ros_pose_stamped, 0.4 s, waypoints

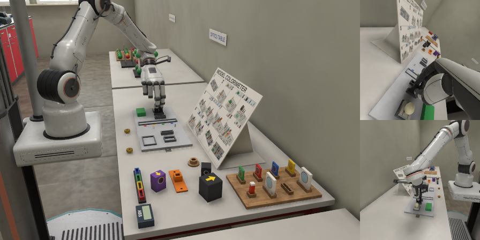R 459 274 72, -1 -12 -99, 4 -99 11, 5, tips 21 56 175, 33 82 177, 8 81 177, -14 61 79, -31 60 72. Base. Camera 248 -1117 592, 21 89 -40, 97 -23 -1
pose: {position: {x: 0.4589, y: 0.2735, z: 0.0720}, orientation: {x: 0.998, y: 0.020, z: -0.004, w: 0.058}}
gripper: {position: 0.0045}
thumb: {thumb_x: 0.0213, thumb_y: 0.0557, thumb_z: 0.1751}
index: {index_x: 0.0332, index_y: 0.0817, index_z: 0.1774}
middle: {middle_x: 0.0084, middle_y: 0.0813, middle_z: 0.1773}
ring: {ring_x: -0.0143, ring_y: 0.0608, ring_z: 0.0792}
little: {little_x: -0.0314, little_y: 0.0598, little_z: 0.0724}
base: {forward: 0.0000, left: 0.0000, turn_left: 0.000}

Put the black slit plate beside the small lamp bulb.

pose: {position: {x: 0.4585, y: 0.2737, z: 0.0758}, orientation: {x: 0.998, y: 0.020, z: -0.004, w: 0.058}}
gripper: {position: 0.0054}
thumb: {thumb_x: 0.0214, thumb_y: 0.0554, thumb_z: 0.1750}
index: {index_x: 0.0332, index_y: 0.0823, index_z: 0.1773}
middle: {middle_x: 0.0084, middle_y: 0.0817, middle_z: 0.1771}
ring: {ring_x: -0.0133, ring_y: 0.0608, ring_z: 0.0792}
little: {little_x: -0.0324, little_y: 0.0598, little_z: 0.0724}
